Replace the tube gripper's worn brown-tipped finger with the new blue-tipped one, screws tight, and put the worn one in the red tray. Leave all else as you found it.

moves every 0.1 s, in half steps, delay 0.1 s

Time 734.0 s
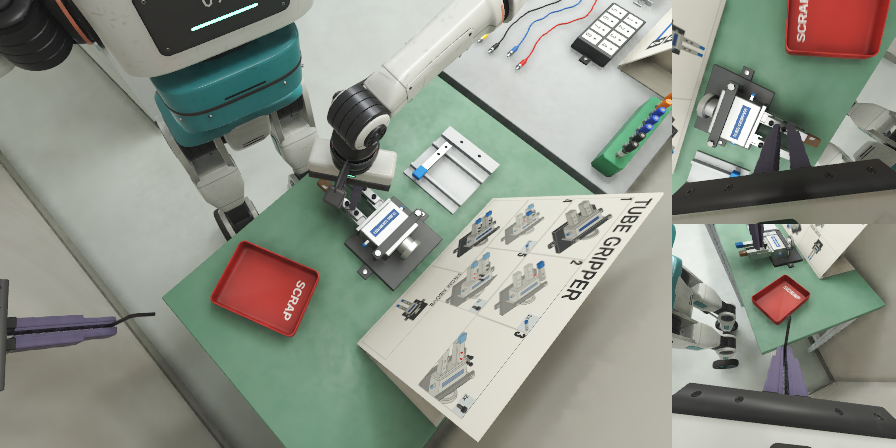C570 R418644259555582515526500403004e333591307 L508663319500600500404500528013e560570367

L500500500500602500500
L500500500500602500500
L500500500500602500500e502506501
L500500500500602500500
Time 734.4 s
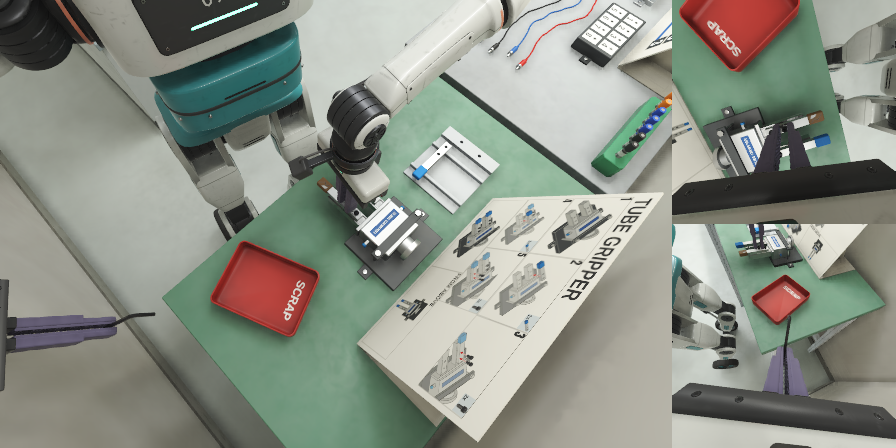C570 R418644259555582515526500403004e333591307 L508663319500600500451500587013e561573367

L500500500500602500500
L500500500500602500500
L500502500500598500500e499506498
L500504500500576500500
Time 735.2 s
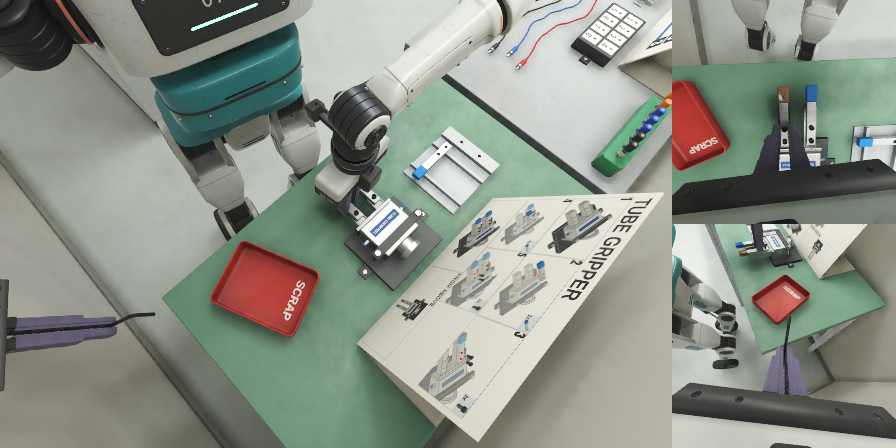C570 R418644259555582515526500403004e333591307 L508664319500600500563501578013e562576368

hold
L500500500500500500487
hold
hold
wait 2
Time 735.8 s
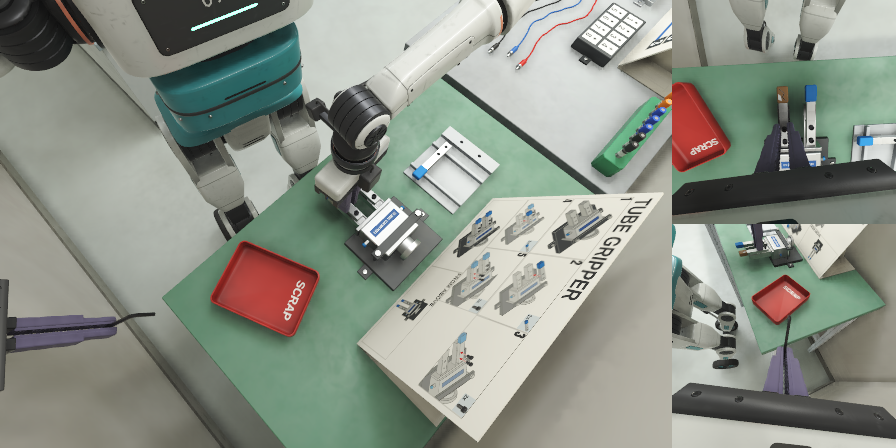C570 R418644259555582515526500403004e333591307 L508663319500600500563500578009e562576368

hold
L499500498500492500500
L499500498500456500500
L499500498500418500500
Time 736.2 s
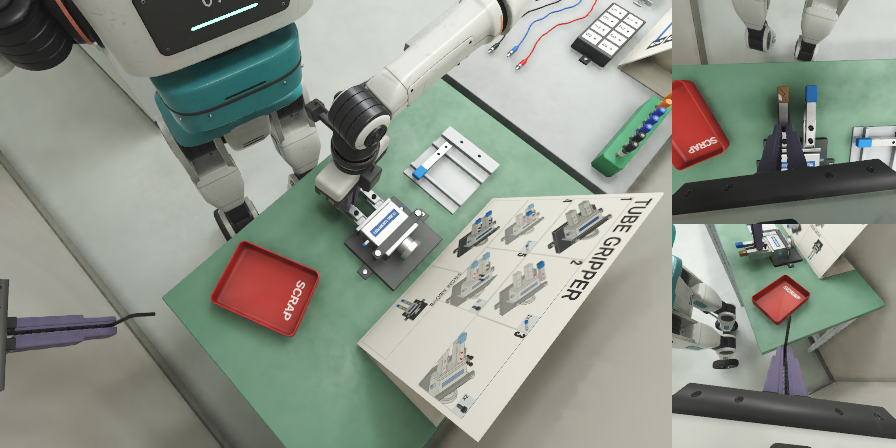C570 R418644259555582515526500403004e333591307 L508663319500600500558500582008e562576368

L499500498500402500500e495488497
L499498498500398500500
L499498498500398500500
L499498498500398500500
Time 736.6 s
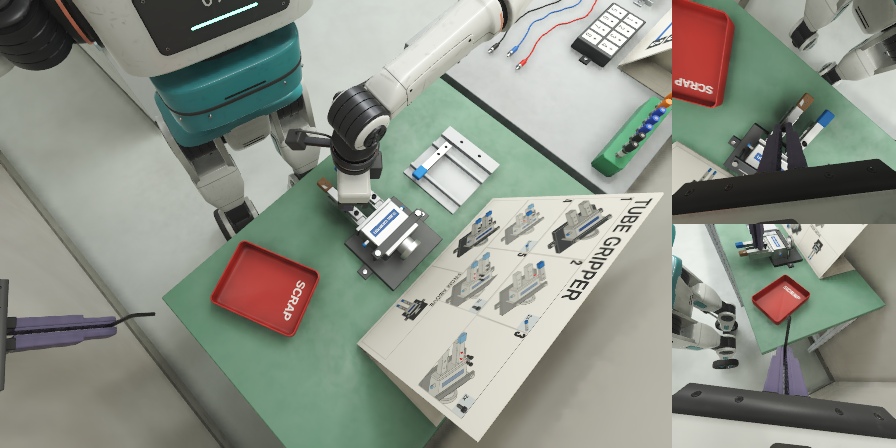C570 R418644259555582515526500403004e333591307 L508663319500600500487500599008e561574367

L499498498498398501500e496486501
L499498498498398501500
L499498498500398500500
L499498498500398500500
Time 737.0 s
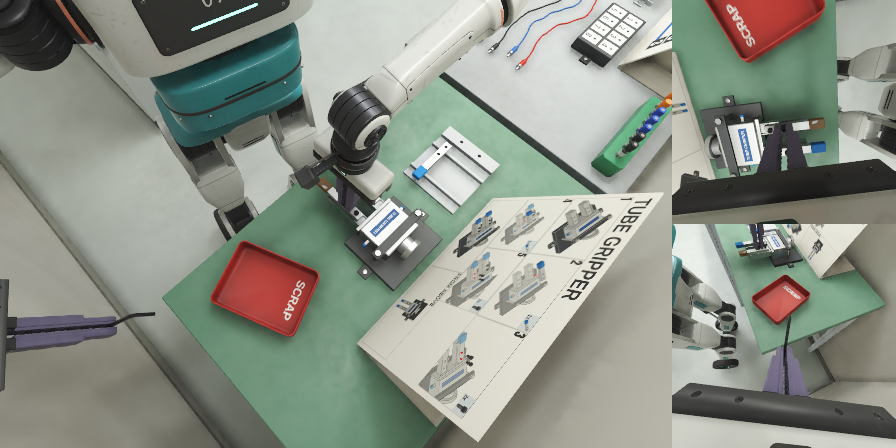C570 R418644259555582515526500403004e333591307 L508663319500600500421500562008e561572367

L499498498498398501500e494482500
L499496498498396501500
L499496498500396500500
L499496498500398500500
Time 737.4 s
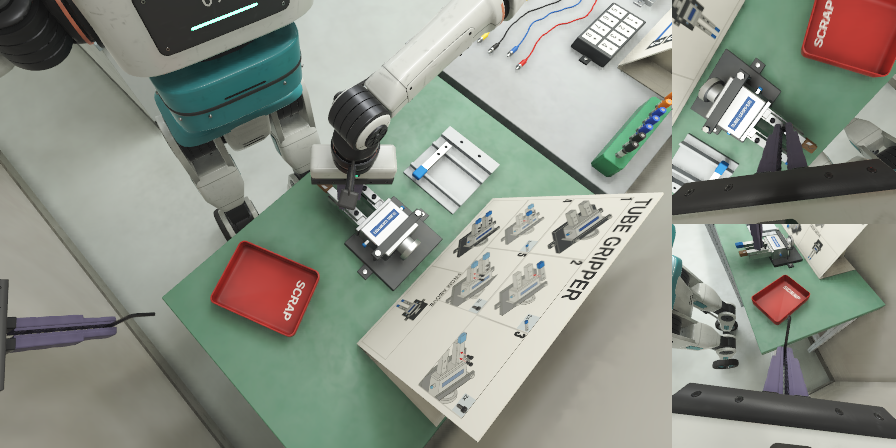C570 R418644259555582515526500403004e333591307 L508663319500600500401500488008e560570367

L499496498500398500500
L499496498499398498500e489478497
L499496498499398498500
L499496498498406501500
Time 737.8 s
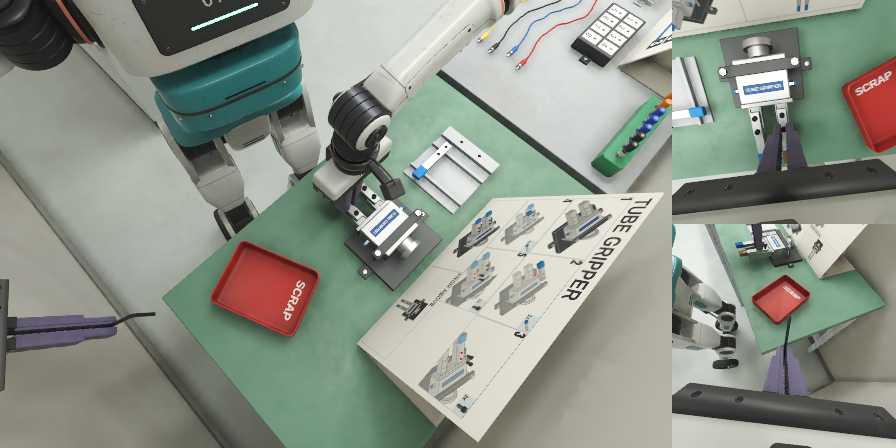C570 R418644259555582515526500403004e333591307 L508663319500600500438500422008e558567367

L500498500498442501500
L500498500500480500500
hold
hold
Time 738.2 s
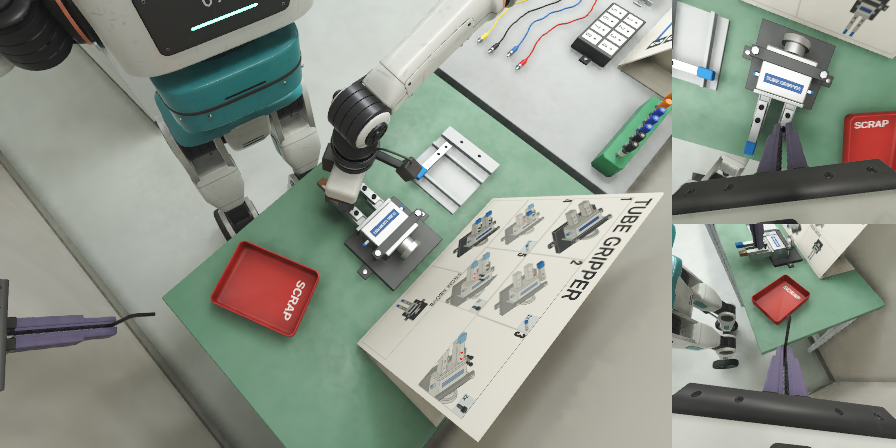C570 R418644259555582515526500403004e333591307 L508663319500600500469500405008e557564367

L500502500500500500500
hold
L501488502
L501464502
L514456510500516500500
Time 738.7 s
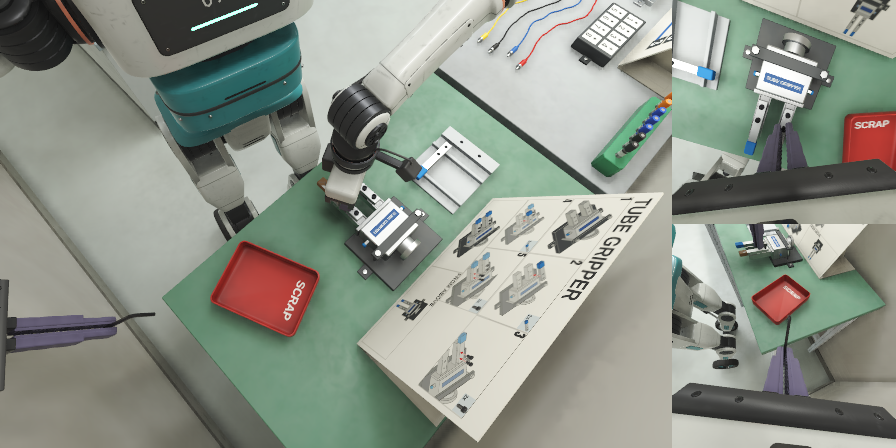C570 R418644259555582515526500403004e333591307 L508662319500600500469500405008e557564367

L539468526500544500500
L560484538502568499500
L571496547502584499500e548514573
L577504552500590500500e546520582
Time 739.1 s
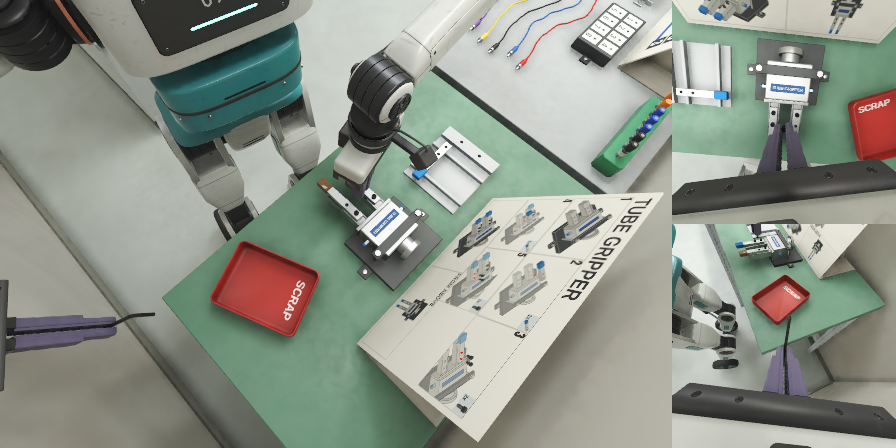C570 R418644259555582515526500403004e333591307 L516655324500600500442500418008e564563377

L578506551500590500500e543528587
L578508551501590498500e534526584
L578508551501592498500
L578504551501592498500
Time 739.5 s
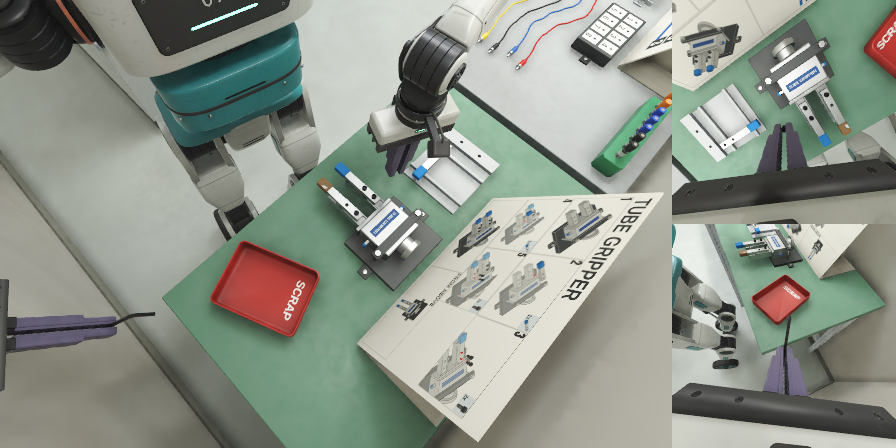C570 R418644259555582515526500403004e333591307 L535656337500600499402500482008e574570401

L578506551502592499500
L577506552502592499500
L578506551501592498500e502528581
L578506551501592498500e497526578
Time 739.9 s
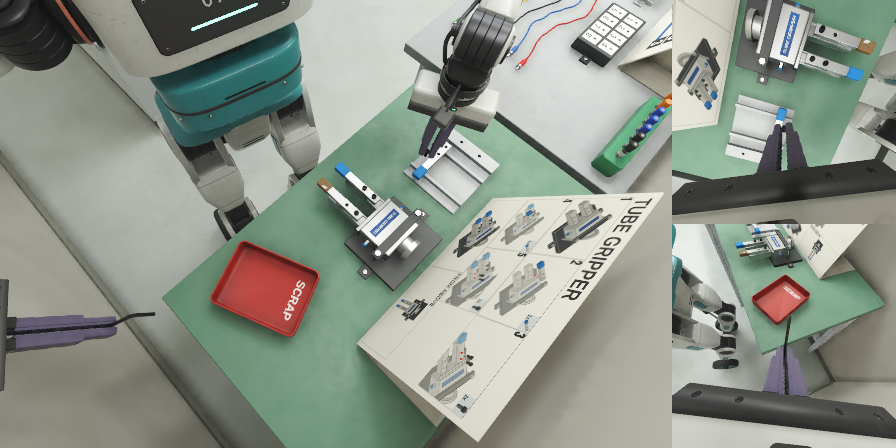C570 R418644259555582515526500403004e333591307 L550657347499600500409500541008e577576416

L578506551500592500500e493532571
L572510549502586499500e491528559
L563516541501574498500
L544526528501552498500
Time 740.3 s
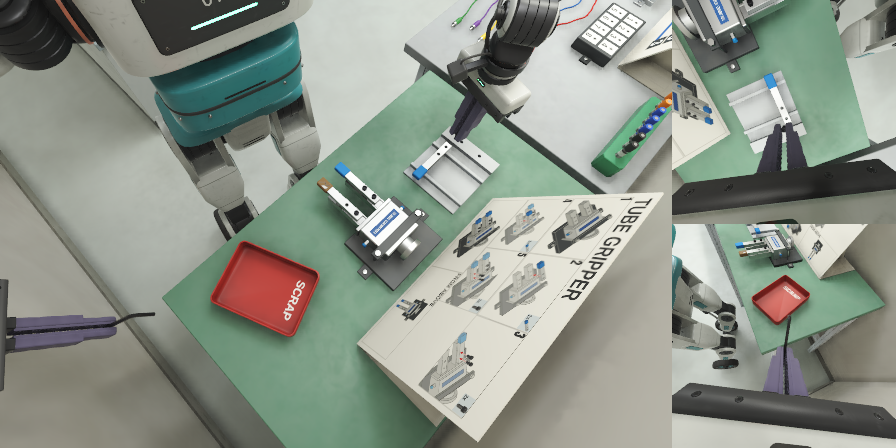C570 R418644259555582515526500403004e333591307 L567659358499600499455500589008e575583433

L521540514500526500500
L506538505500510500500
L502518499
hold
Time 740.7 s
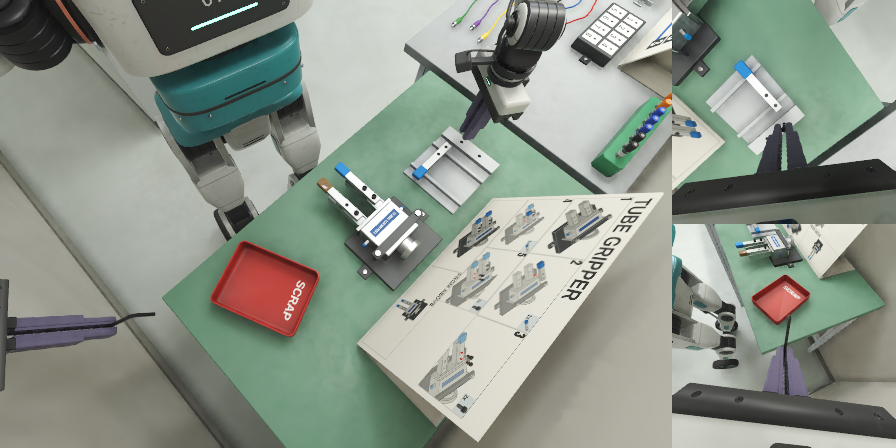C570 R418644259555582515526500403004e333591307 L573666362499600500479500598008e575586436

hold
hold
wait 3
L500510500
L500518500
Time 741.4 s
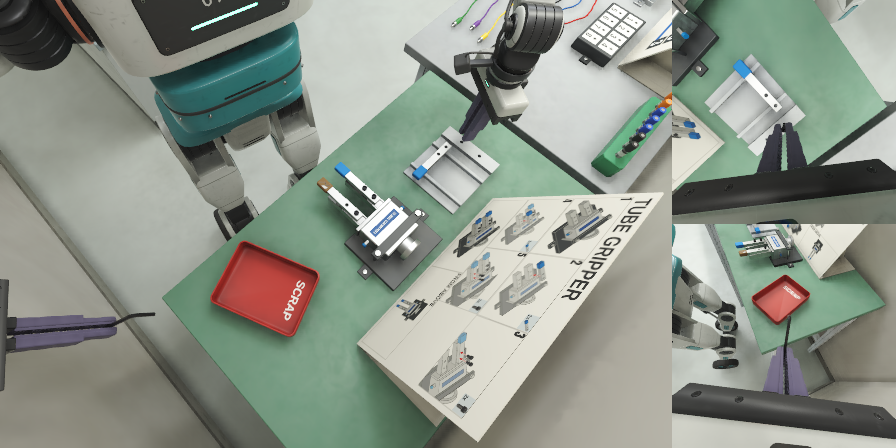C570 R418644259555582515526500403004e333591307 L573667362500600500479500598008e575586436

L501520502
L501516502
L500514500
L500512500
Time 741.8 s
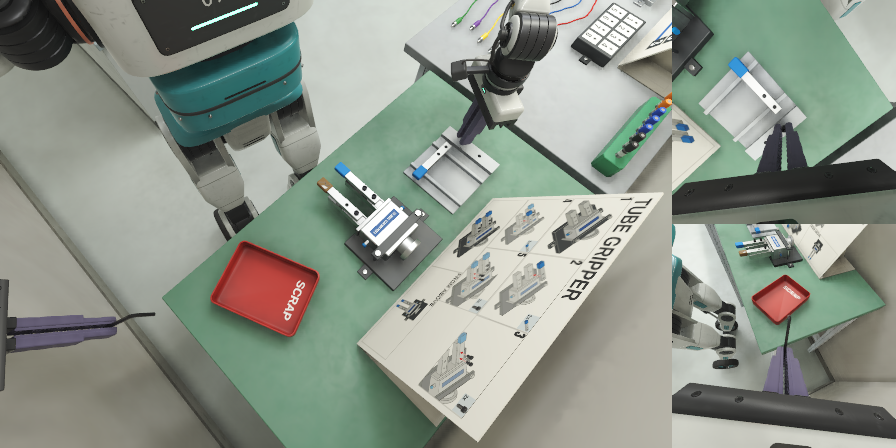C570 R418644259555582515526500403004e333591307 L573671362500600500479500598008e575587436

L500508500
hold
hold
L500502500500500500510
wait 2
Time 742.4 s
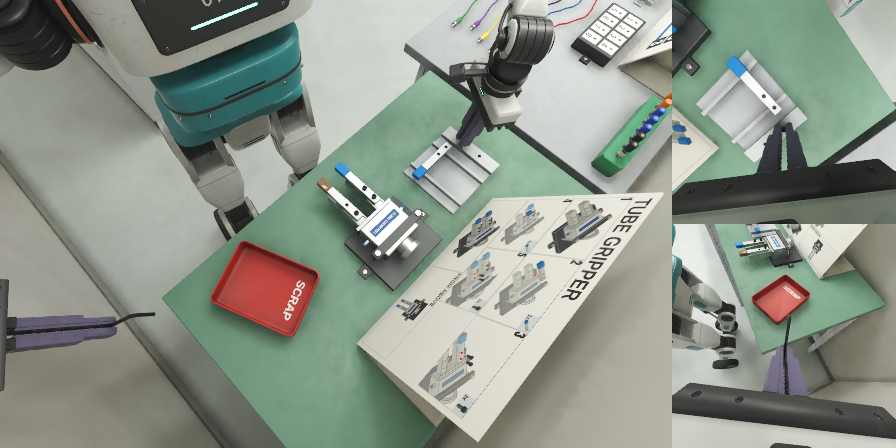C570 R418644259555582515526500403004e333591307 L573672362500600500479500598008e575587435

hold
L498486499
L495464497500502500500
L483456486500512500495
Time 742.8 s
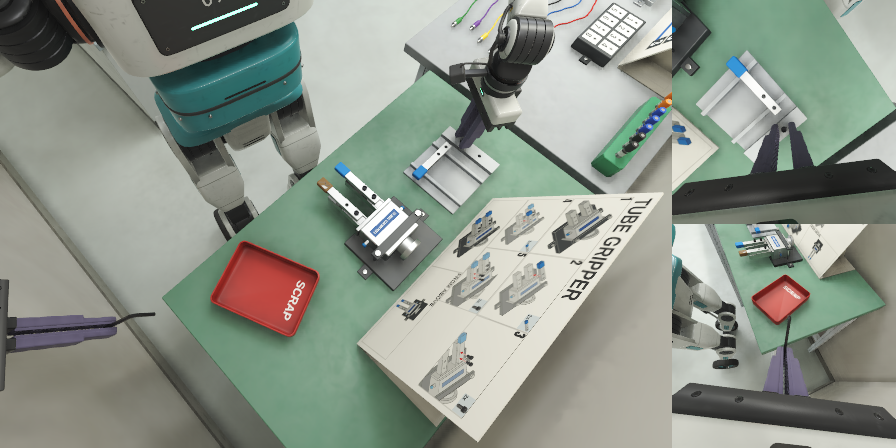C570 R418644259555582515526500403004e333591307 L573671362500600500479500598018e575587435

L460466466500526500500
L439478450500538500500
L426486443502546499500
L421488439500550500500e507466414
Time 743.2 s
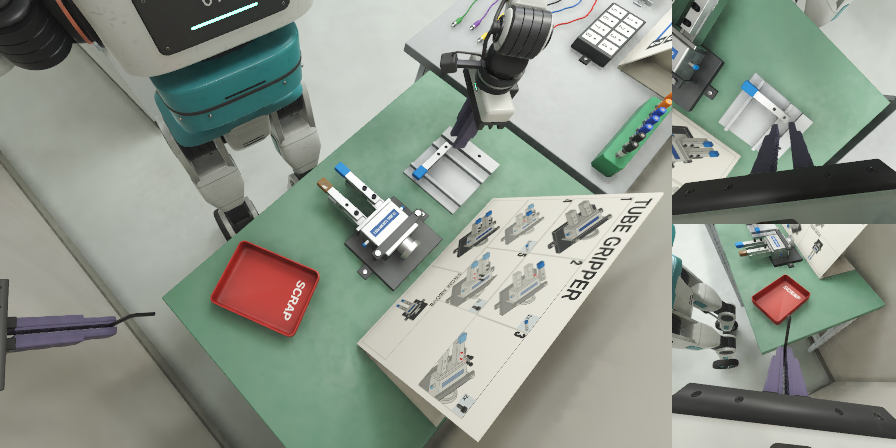C570 R418644259555582515526500403004e333591307 L565664356500600500497500600015e576583429

L420488437498550501500e500464410
L421488439498550501500
L421488439501550502500
L420488437501550502500
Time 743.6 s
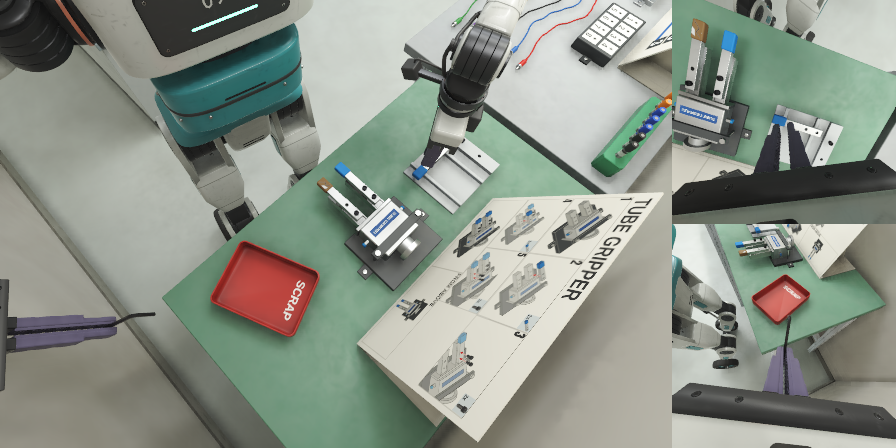C570 R418644259555582515526500403004e333592307 L547661342501600500534500594013e577576409

L422488436498550501500
L421490439498550501500
L420488437501548502500e464486409
L422490438501548502500e459488414
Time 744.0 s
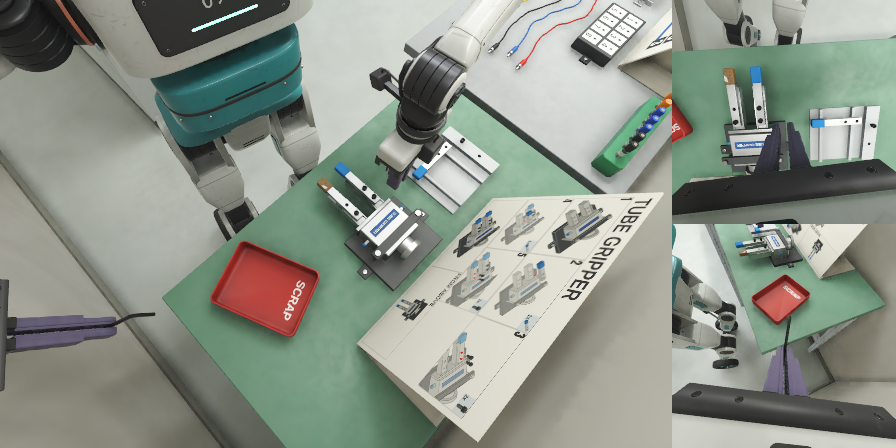C570 R418644259555582515526500403004e333592307 L529658328501600500567499574013e572573387

L427492441498546501500e458496423
L442504455498536501500e465504442
L469520474498520501500
L489522491498508501500
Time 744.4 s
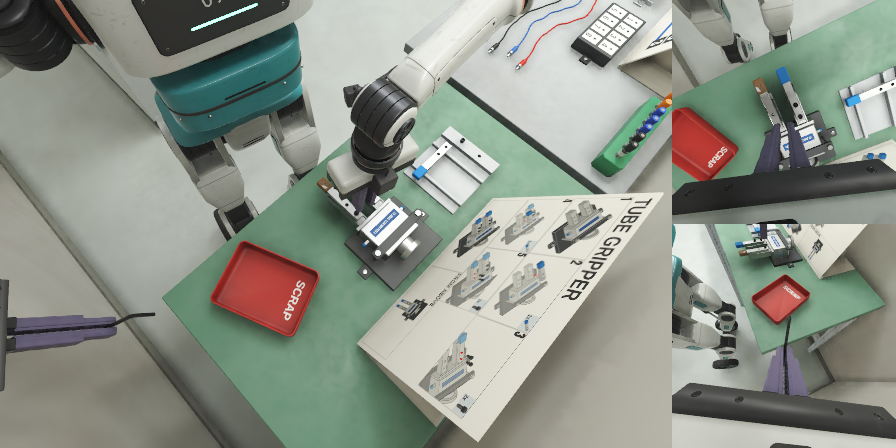C570 R418644259555582515526500403004e333591307 L514657316501600501588499548013e562572370

L498512499
hold
hold
hold
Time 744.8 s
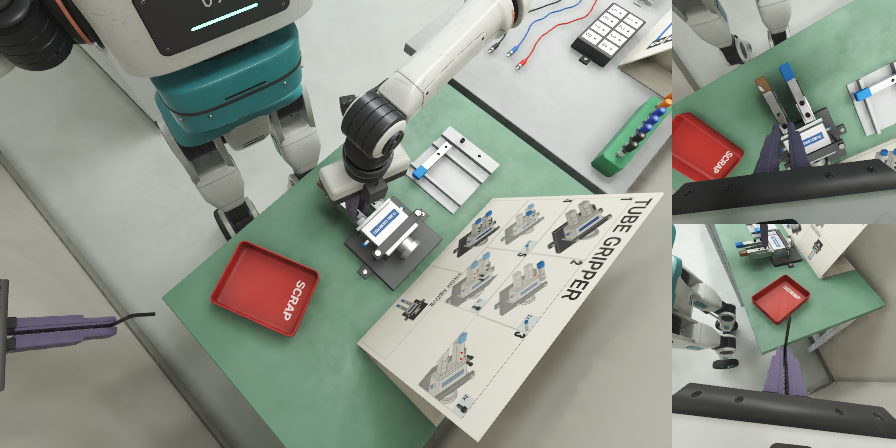C570 R418644259555582515526500403004e333591307 L512660315500600500590500545013e561573368

hold
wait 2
L502504499500536500500
L502506499500572500500
L502508499500584500500
